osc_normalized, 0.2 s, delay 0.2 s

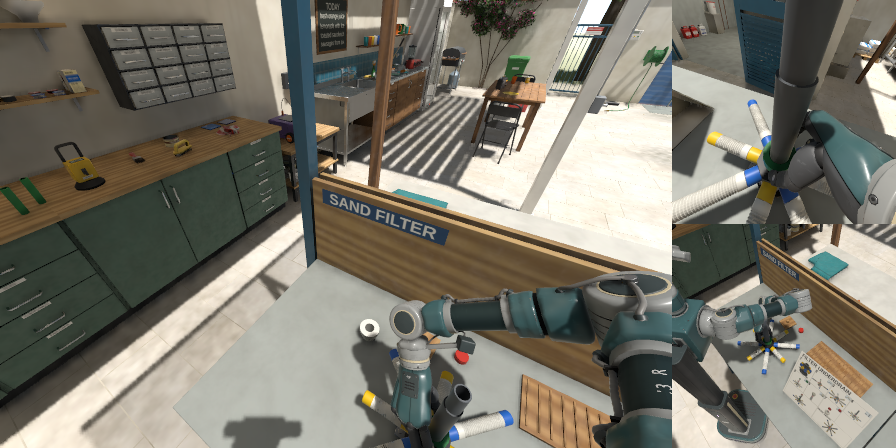R 278 -230 119, -31 -37 -88, -78 62 1, 48, tips 14 13 125, 24 76 126, 7 76 125, -10 40 63, -21 39 56. Base. Camera 140 -16 768, 78 -11 -61, -14 -99 0

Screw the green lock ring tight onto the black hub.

[0.004, -0.006, 0.000, -0.013, 0.005, -0.633, 0.32, 0.000, 0.000, 0.000, 0.000, 0.000, 0.000, 0.000, 0.000, 0.000, 0.000, -0.001, -0.011, 0.000, 0.007, -0.006, 0.000, 0.000, 0.000]
